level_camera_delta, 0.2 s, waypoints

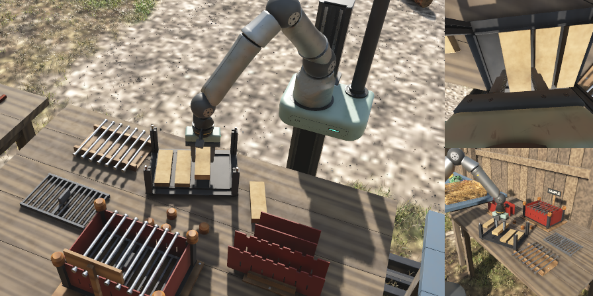R -29 1107 1134, 0 100 0, -100 0 0, 50. Base. Camera 1189, 2 68 73, 100 -3 0

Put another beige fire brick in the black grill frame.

R500516500500500500490
